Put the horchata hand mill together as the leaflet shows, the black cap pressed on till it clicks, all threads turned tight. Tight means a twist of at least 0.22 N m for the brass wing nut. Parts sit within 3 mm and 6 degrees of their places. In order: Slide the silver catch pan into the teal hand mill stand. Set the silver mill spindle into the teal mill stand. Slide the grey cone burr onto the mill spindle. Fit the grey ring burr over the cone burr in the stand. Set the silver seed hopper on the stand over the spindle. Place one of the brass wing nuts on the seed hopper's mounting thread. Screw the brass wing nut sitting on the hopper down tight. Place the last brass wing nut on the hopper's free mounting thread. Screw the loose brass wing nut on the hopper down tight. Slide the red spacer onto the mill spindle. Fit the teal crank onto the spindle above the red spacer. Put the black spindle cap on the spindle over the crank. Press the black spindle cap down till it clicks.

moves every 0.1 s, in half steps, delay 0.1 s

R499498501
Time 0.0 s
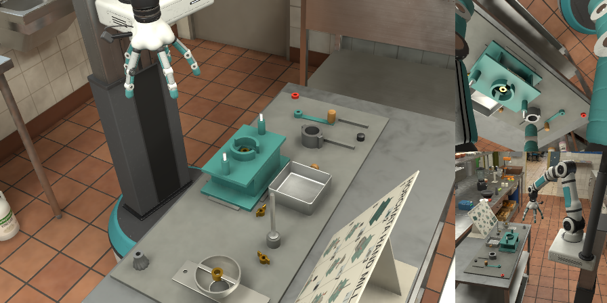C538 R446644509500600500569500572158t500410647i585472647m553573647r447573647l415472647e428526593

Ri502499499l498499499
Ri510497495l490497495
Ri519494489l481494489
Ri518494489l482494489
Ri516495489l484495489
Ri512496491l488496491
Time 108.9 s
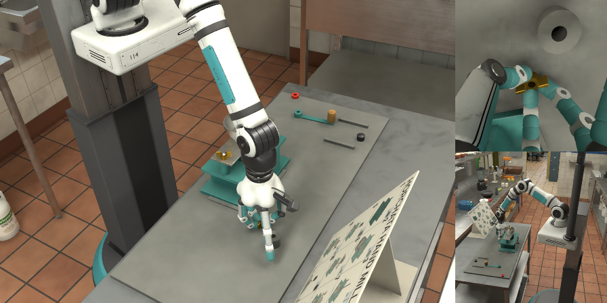C538 R502713451500600500402500521012t500488646i608465633m509512646r491511646l397466638e463573505

R500476503i494502504l501500501
R513462512500496500500i494502504
R528452526500490500500i494502504l501500500
R548448542500486500500i493502504
R563452556500482500500i493502504
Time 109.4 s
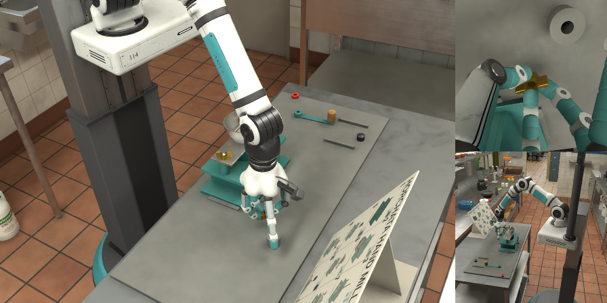C538 R505705453500600500402500517012t500487646i599468640m509512646r491511646l401468640e463567508

R563454564501476501500i493502504
R557452567503472500500
R548448572501468499500
R535446577500464500500
R525444581500462500500
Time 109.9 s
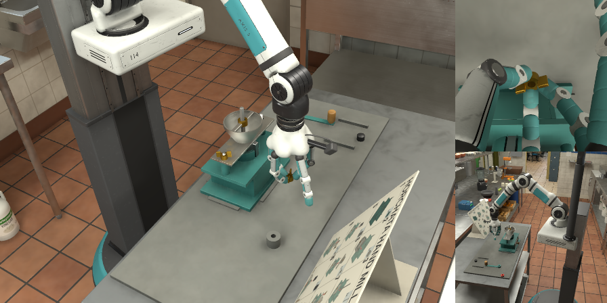C538 R522692471500600500400500494012t500487646i590470645m509512646r491511646l405469643e468558521

R518444583501458499500
R509444585501456499500
R499444584501454501500
R483446583501452501500
R467450579501450499500
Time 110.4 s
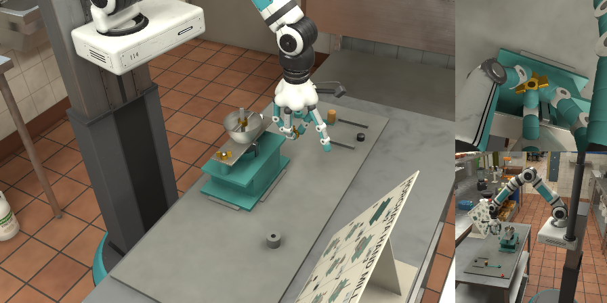C538 R526677494500600500411500454012t500487646i590470645m509512646r491511646l405469643e465544536

R444458568501452499500
R428468553501454501500
R428478539501462501500
R437488529501472501500
R460502517501482501500
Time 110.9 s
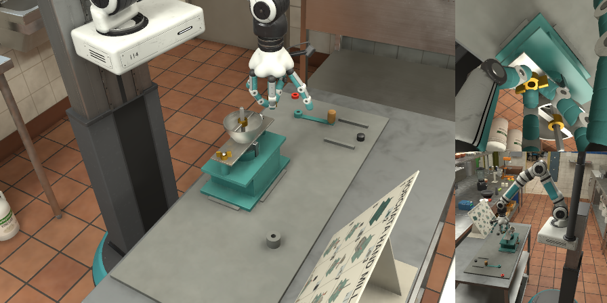C538 R512667511500600500439500421012t500487646i590470645m509512646r491511646l405469643e451531548

R479512508
R493510502
R497502500500500500500
hold
hold
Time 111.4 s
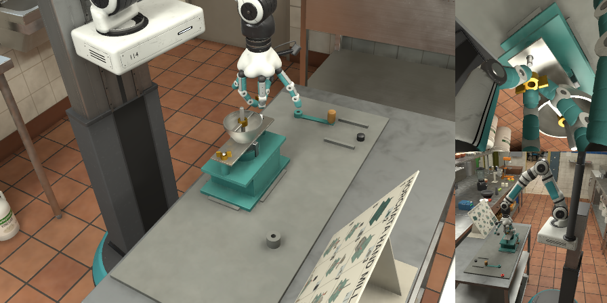C538 R507669514499600500446500416012t500487646i590470645m509512646r491511646l405469643e449530549

hold
R497498497
hold
R496498499
hold
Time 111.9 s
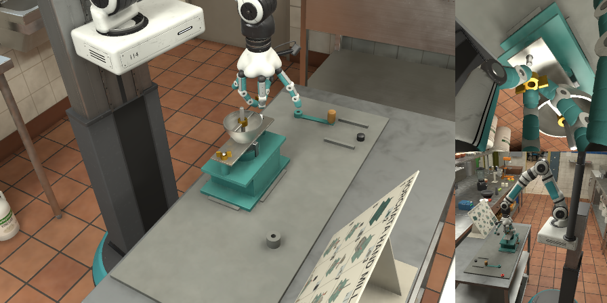C538 R507669513499600500446500416012t500487646i590470645m509512646r491511646l405469643e449530549

hold
hold
R497506500
R499514501
R499522504499498501500
R500526506
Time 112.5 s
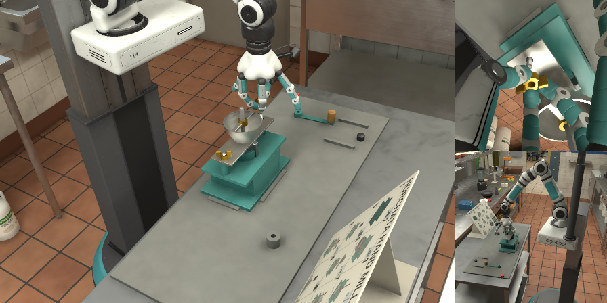C538 R507671514499600500446500416012t500487646i590470645m509512646r491511646l405469643e450531548

R499524504499500501500
R496518502
R497512500
R497508500
R497504500
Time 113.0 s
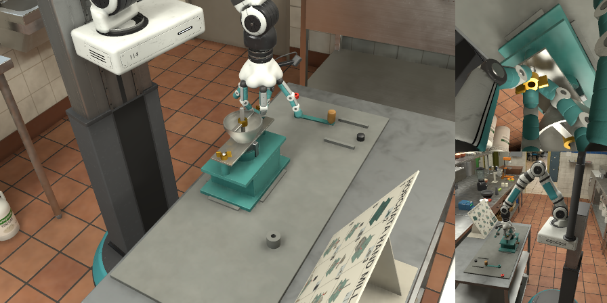C538 R507677514498600499446498416012t500487646i590470645m509512646r491511646l405469643e454533547

hold
hold
hold
R497502500t500507497m496495497r505495497l497499499
R497506500t500501500m500499500r500499500l499500500
Rt500499500m500501500r500501500
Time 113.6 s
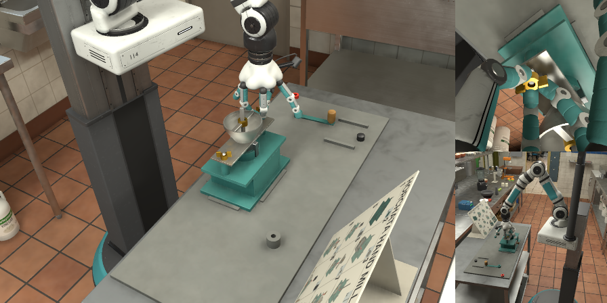C538 R507678514498600499446498416013t500487646i590470645m509513646r491512646l404469643e455534546

R497502500m500500499r500500499l502501501
Rt500499499m501500499r500500499
Rt500498499i501500499m501500499r500501499l499499499
R500498503t500494500i505498497m504504500r497504500l495498497
R503494506t500490500i513496492m507508500r495508499l489496493
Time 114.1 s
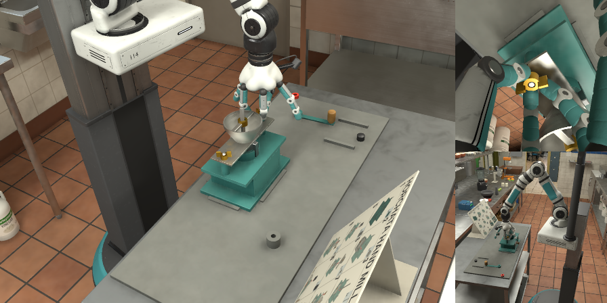C538 R507679515498600499446498416018t500484646i590470645m510515646r490514646l405469643e456534546

R505484510t500488501i516495490m509511500r492511500l489497492
R509472517500496500500t500488501i515495490m511513500r493510501l494498495
R519462529501482499500t500489500i510497492m512514499r493509501l491497492
R530456539503466497500t500489500i507498494m512514498r494508500l491497492
R540456543503448497500t500489500m506508500r494509500
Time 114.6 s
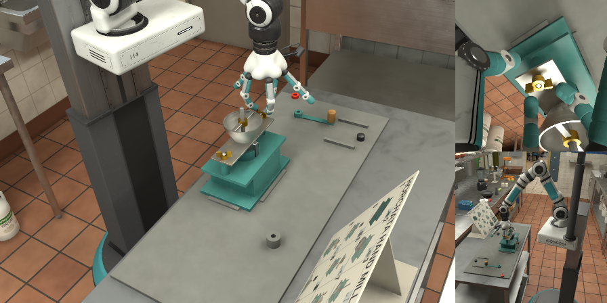C538 R511672520499600500454499411055t500467646i609464633m523532646r480527647l395466636e454532549

R542460540501432499500t500489500i503499498m503505501r493510500
R536472523500422497500t500489500i504499496m502504501r493510500
R524488506501416499500t500489500i502499498m504506501r493510500l497499498
R518496498500414500500t500489500m505508501r493509500
R518498498500414500500t500489500m506509500r493510500l497499497
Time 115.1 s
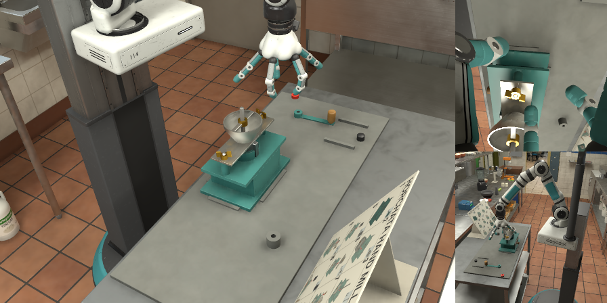C538 R521665526500600500523500403086t500450647i613463629m530542646r470541647l390464632e453531554

R518498498500412500500t500489500m507509500r493510500
R517500497500412500500t500489500m507509500r493510500
R517498497501414499500t500488500m507510500r493509500l499500499
R516500498500414500500t500488500m507510500r493509500
R511506497499412499500t500490500m506508500r494508500
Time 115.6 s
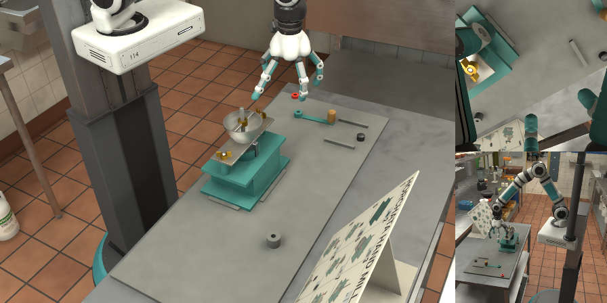C538 R527665526500600500587500451121t500432647i612463629m540556647r460555647l388463630e457533553

R506512497500412500500m503504500
R498518496500414500500
R496524496500416500500
R494536497499430499500
R496546499500450497500
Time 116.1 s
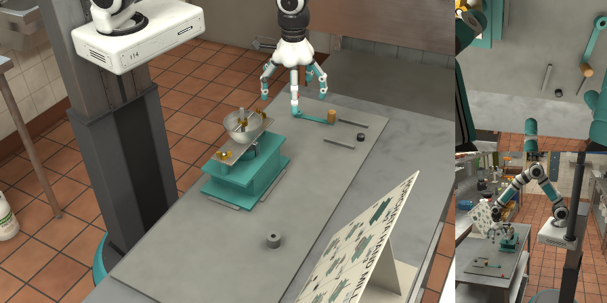C538 R528671525500600500595500530136t500424647i612463629m544561647r455561647l387463629e461536552

R496542502500472500500
R496528499
R496512493
R493502488
R491498483
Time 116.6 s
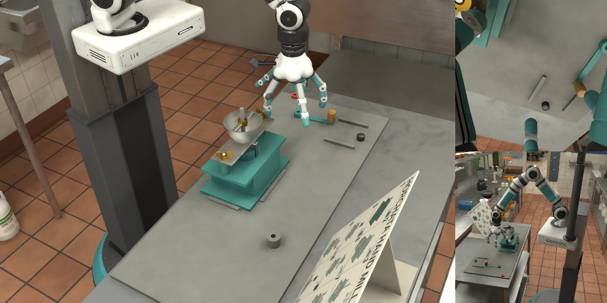C538 R528679524500600500588500547136t500424647i612463629m544561647r455561647l387463629e466539549

R491498480
R485498481
R480498484
R474498490t500497499
R473498497t500495499
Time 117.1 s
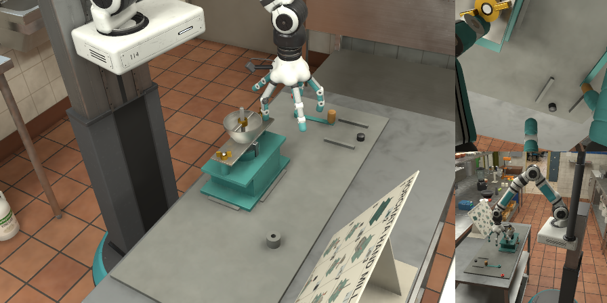C538 R525679519500600500589500546133t500428647i612463629m544561647r455561647l387463629e464539547

R473498505t500494499
R474498514t500494499
R477498519t500495499
R485498522
R494498524
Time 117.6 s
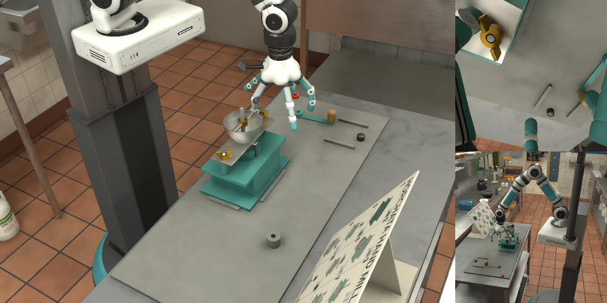C538 R520679521500600500588500547138t500421646i612463629m544561647r455561647l387463629e462537548

R501498523t500501500
R506498520
R509498514t500504501
R507498510t500505501
R506498505t500506501
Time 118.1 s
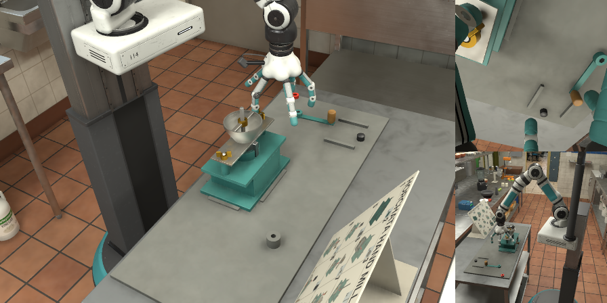C538 R521679526500600500588500547139t500419646i612463629m544561647r455561647l387463629e462537550

Rt500506501
Rt500507502
hold
Rt500506501
Rt500506501
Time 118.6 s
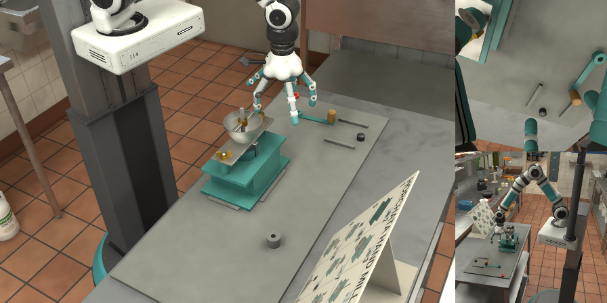C538 R522679527500600500589500546136t500423647i612463629m544561647r455561647l387463629e463537551

hold
hold
Rt500504500
hold
hold
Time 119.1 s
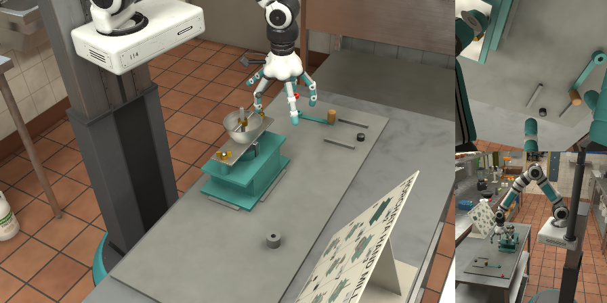C538 R522679527500600500589500546135t500425647i612463629m544561647r455561647l387463629e463537551

R506496500t500503500
R510496501
R516498498
R518498492
R516498485t500502501
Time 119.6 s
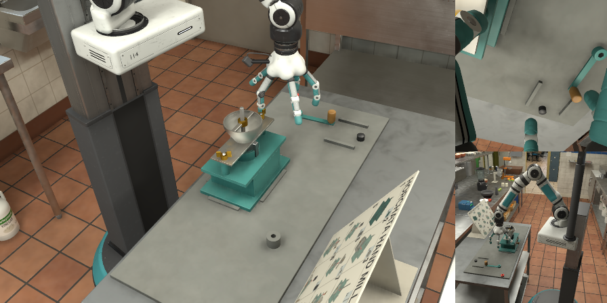C538 R525679527500600500589500546135t500425646i612463629m544561647r455561647l387463629e464538551

R513496480
R508496477t500500501
R501498476t500499500
R492498476
R485498478t500497499
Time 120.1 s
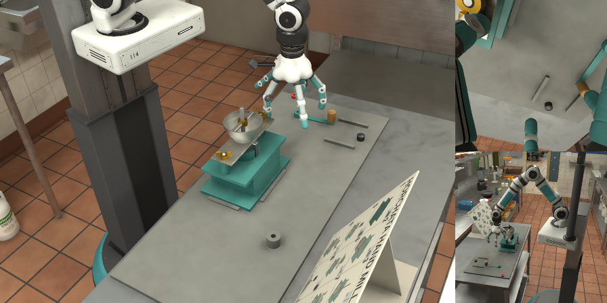C538 R527679522500600500589500546133t500428648i612463629m544561647r455561647l387463629e465540549

R478498485t500495499
R474498492
R472498498t500494499
R472500504t500493499
R474500514t500493498
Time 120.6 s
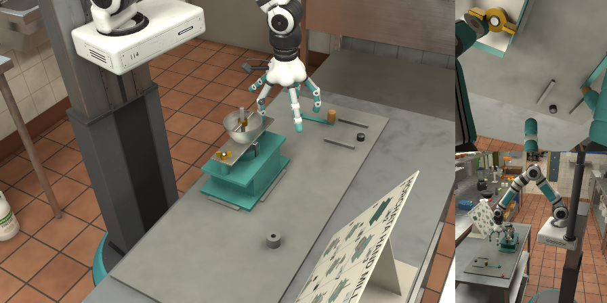C538 R523679519500600500588500547134t500426647i612463629m544561647r455561647l387463629e463538547

R478498521
R487498523t500496499
R494498524
R502498521t500501500
R509498520
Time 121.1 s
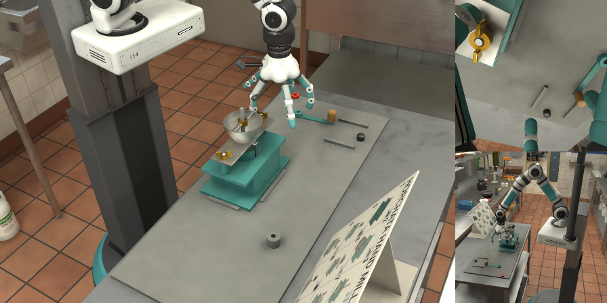C538 R520679524500600500588500547139t500419645i612463629m544561647r455561647l387463629e461537549

R513498515t500504501
R519498509t500505502
R521498501t500507502
R521498495t500509502
R519498485t500509502
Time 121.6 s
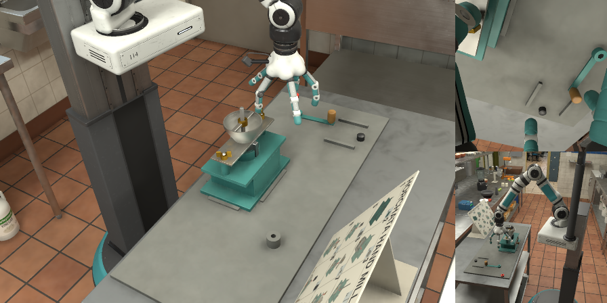C538 R524679527499600500589501546139t500419646i612463629m544561647r455561647l387463629e464538551

R516498477t500508501
R512498470
R501498473t500501500
R492498476t500498500
R485498481t500496500
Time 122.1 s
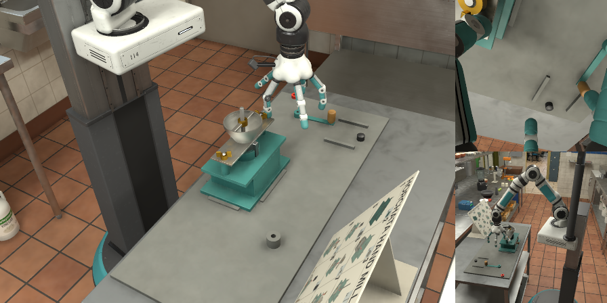C538 R527679522500600500589500546132t500429647i612463629m544561647r455561647l387463629e465540548

R478498485t500496499
R476498491t500495499
R473498499t500494499
R472498507t500492499
R474498514
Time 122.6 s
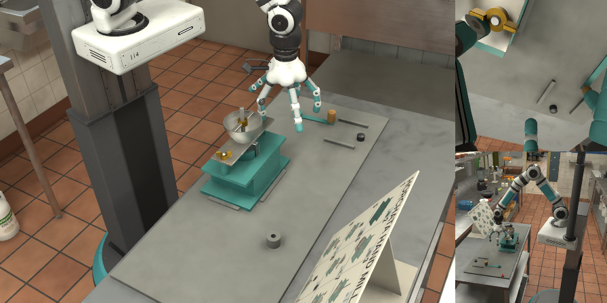C538 R523679519500600500588500547134t500427647i612463629m544561647r455561647l387463629e463538547

R478500521t500494499
R487500523t500496499
R494498524t500498499
R504498523
R509498520t500502500
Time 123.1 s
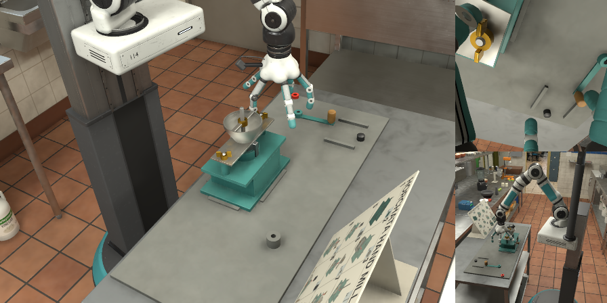C538 R520679524500600500588500547139t500419646i612463629m544561647r455561647l387463629e461537549

R513498515t500504501
R517498511t500506501
R520496502t500507501
R522496494t500508502
R519498488t500508502
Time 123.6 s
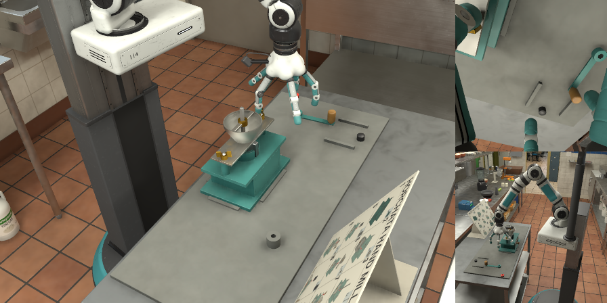C538 R524679527500600500589500546138t500420645i612463629m544561647r455561647l387463629e464538551

R516498482t500507502
R512498481t500506501
R504498487t500501500
hold
R496498499t500497500
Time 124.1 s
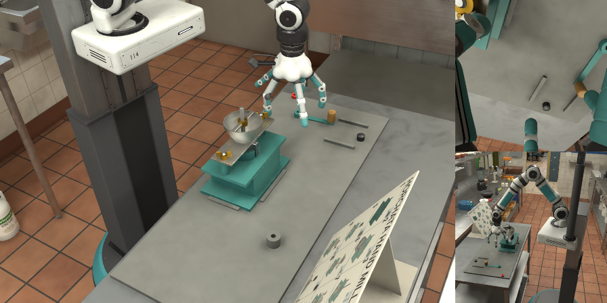C538 R528679524500600500589500546133t500428647i612463629m544561647r455561647l387463629e465539549

Rt500497500
Rt500496499
Rt500495499
R497498494
R497498489t500494499
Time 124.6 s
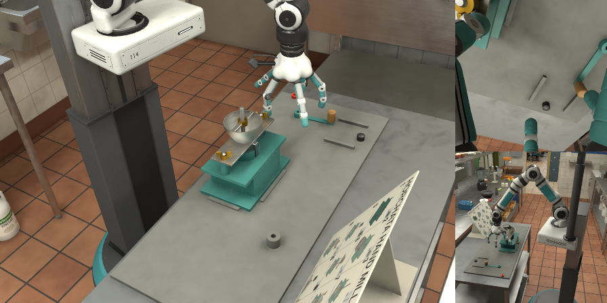C538 R528679524500600500589500546134t500427647i612463629m544561647r455561647l387463629e465539549

R494498483
R491498480t500494499
R485498484
R481498485t500495499
R477498489
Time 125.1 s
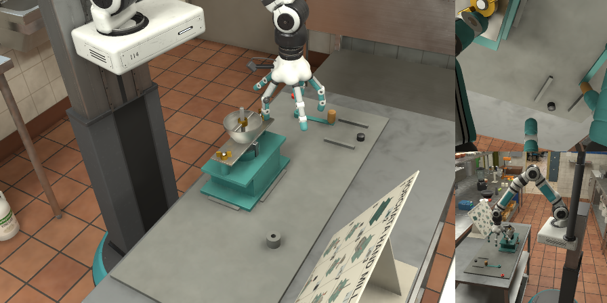C538 R526679520500600500589500546135t500425647i612463629m544561647r455561647l387463629e465539548

R473498497t500494498
R473498502
R475498509
R478498515
R484498518
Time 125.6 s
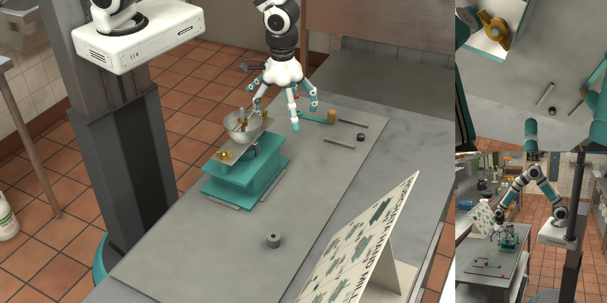C538 R521679520500600500588500547138t500421645i612463629m544561647r455561647l387463629e462538548

R491498522t500499501
R498498523t500501501
R503498520t500503501
R508498518t500504501
R512498514t500505501
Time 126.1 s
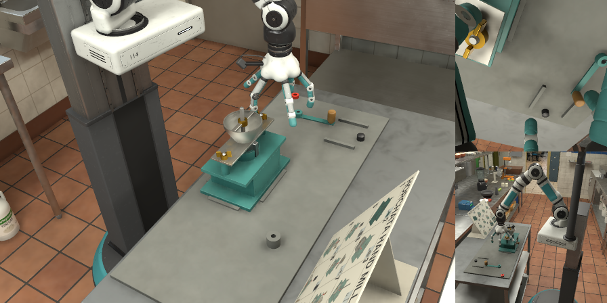C538 R520679525500600500588500547139t500419646i612463629m544561647r455561647l387463629e462536550

R516498509t500506501
R520498502t500507501
R521498495t500508501
R519498488
R516498482t500506501
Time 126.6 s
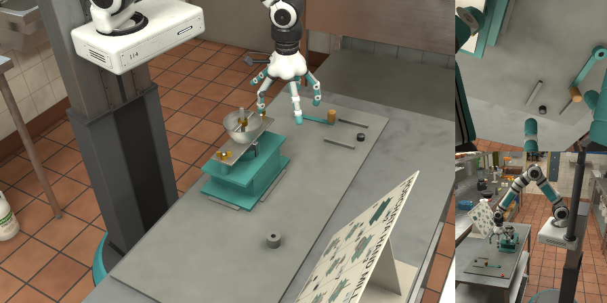C538 R525679527499600500589501546137t500423646i612463629m544561647r455561647l387463629e464538551

R512498476t500505501
R503498476t500501501
R496498477t500499500
R492498479t500497500
R487498479501504499500t500496500
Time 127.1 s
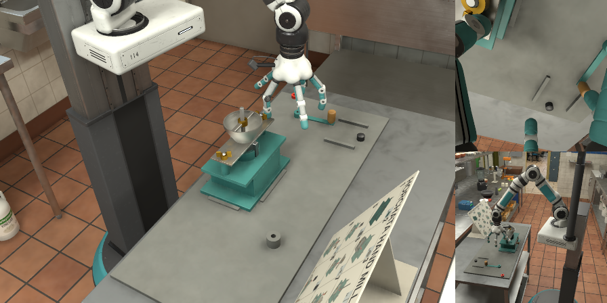C538 R527679522500600500589500546133t500429647i612463629m544561647r455561647l387463629e465540548

R485498481500512500500t500495499
R485498481500516500500t500494499
R485498481500520500500
R485498481500524500500t500490498
R484500482500526500500t500488498
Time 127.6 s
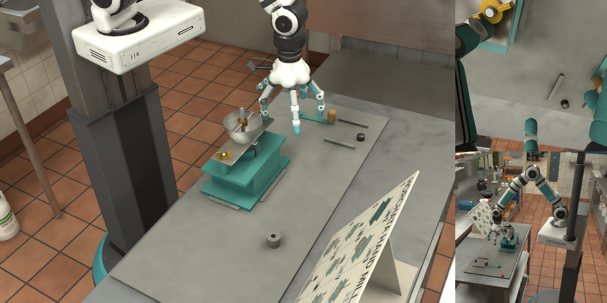C538 R525679517500600500595500532130t500432648i612463629m544561647r455561647l387463629e464539546

R482500484500524500500t500485497
R483500486500522500500t500482497
R481500488501522501500t500480496
R480500492501518501500t500477496
R481500496500510503500t500475495
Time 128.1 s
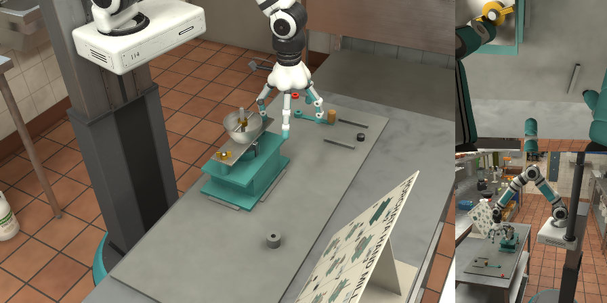C538 R525679512501600500599499511129t500435648i612463629m544561647r455561647l387463629e463540544

R480502501500504503500t500473494
Rt500472494
Rt500470493
Rt500468492
Rt500467491
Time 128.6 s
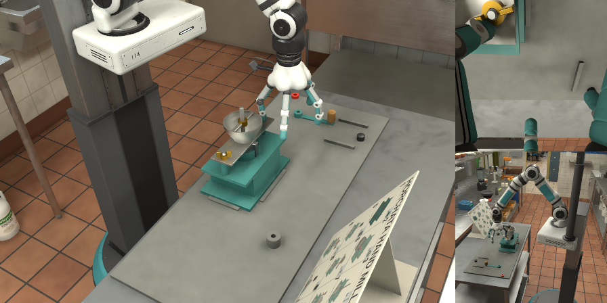C538 R525679512501600500600499508130t500433648i612463629m544561647r455561647l387463629e463539544

R482502502t500483496m500499500r501499500
R489500503t500496498m498497500r503497500
R500500503t500503499m495494500r505494500
R516496501t500505499m494492500r506492500
R530486503t500506500m493491500r506491500
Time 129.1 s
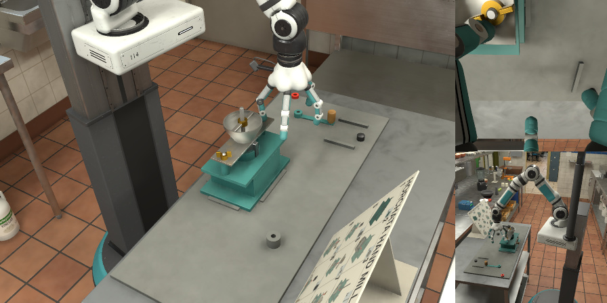C538 R525679512500600500600500508123t500433647i612463629m541557647r459557647l387463629e464540544

R529468513500502500500t500506500m494491500r506491500
R515456528500504500500t500504500m493491500r507491500
R506478558500510500500t500504500m493491500r507491500
R504512586500514500500t500505500m493491500r507491500
R508530597501514499500t500506500m493490500r507490500
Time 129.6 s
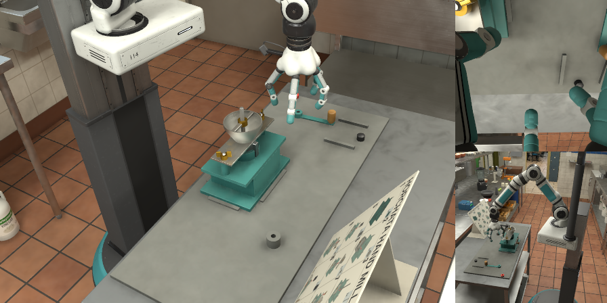C538 R531674522500600500600500503095t500442647i612463629m531544647r468544647l387463629e464539548

R506532599501514499500t500508500m493490500r507490500
R505530597500516500500t500510500m493490500r507490500
R505530597500516500500t500511500m493490500r507490500
R506530596501514499500t500511500m497495500r503495500
R505530597501514499500t500511500m497495500r503495500
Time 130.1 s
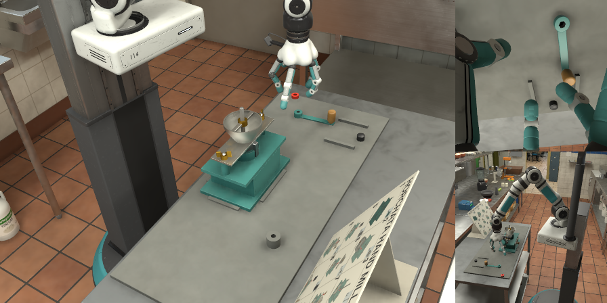C538 R534683549500600499599500488063t500456647i612463629m521530647r478530647l387463629e470540559

R505532597501514499500t500505500m499499500r501499500
R506534596501514499500t500504498i500501500m496495498r504495498l501500501
R506538593501514499500t500502500m499499500r501499500l499500500
R504542589503512500500t500502500i501500499m500499500
R504544578503508500500t500505499i499500501m498497499r502497499l502501502
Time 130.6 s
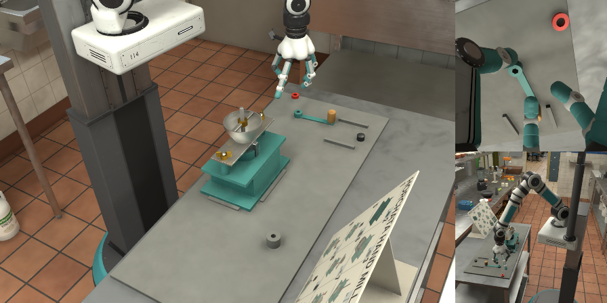C538 R536693575500600499597500475050t500464646i612464630m519526646r481526646l387463629e477545572

R504542564500506500500t500501500i501500499m500501500r499500500l501500500
R501534542t500501500m499500500r501499500
R499522521t500500501m501502501r499502501l496499496
R499508507501500499500l496499496
Rm501501500
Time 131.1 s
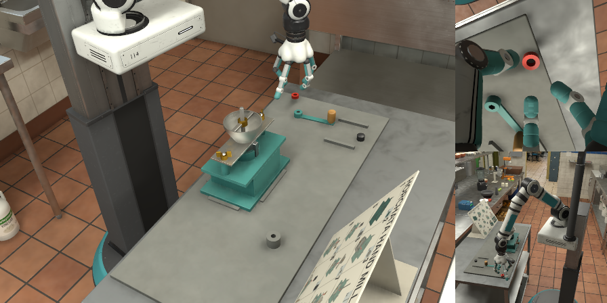C538 R537702588500600499596500471048t500467646i613464629m518526647r481526647l390465632e483553580

hold
R497498500
R497500500t500502500m499498500r501498500l497499497
R497508500t500505500m497496500r503495500
R497518500t500505500
R497532500t500505500m497496500r504495500
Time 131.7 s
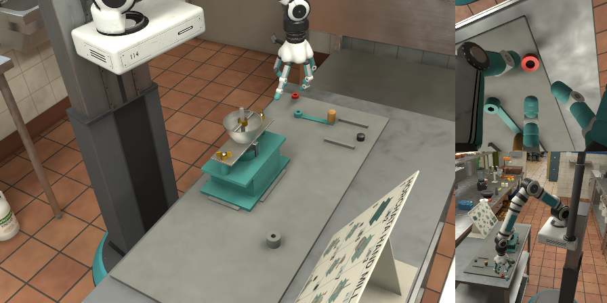C538 R537703588500600500596500471046t500469647i613464629m518525647r482525647l391465632e484554580

R496540499t500505500m497496500r504495500
R496536499t500505500m497496500r504495500
R496524499t500505500m497496500r504495500
R497510500t500505500m497496500r504495499
Rt500505500m497496500r504495499
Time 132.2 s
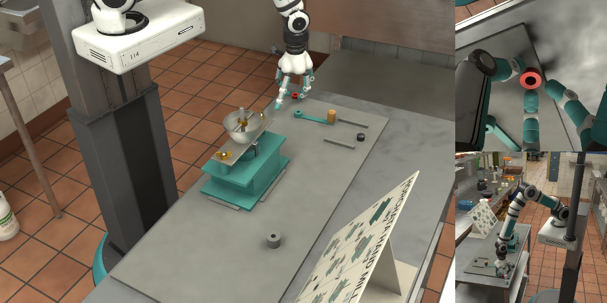C538 R537713588500600500596500471029t500477647i613464629m514519647r487518647l390465632e488560581

R497500500501500501500t500505500m497495500r504495500
Rt500505500m497495500r503496500
Rt500500499m497495500r500500499
Rt500502499m499498499r501498499
Rt500508496i498500502m496495496r504494496l498499498
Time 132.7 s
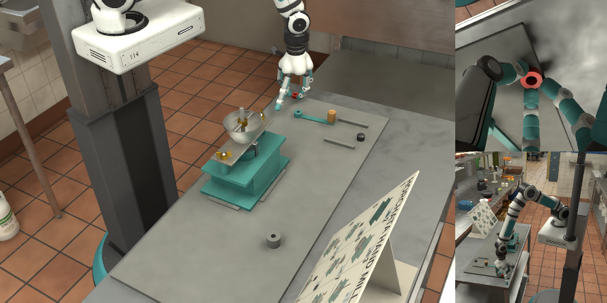C538 R537713588500600500596500471020t500481648i613464629m511515648r490513647l390465632e488560581

Rt500514493i495501505m494491494r507490494l501500501
Rt500517491i494502505m491488492r509487492l504501503
R494498500i494502505l506502505
R496488499i494502505l506502505
R496474496i494502505m492488492l506502505
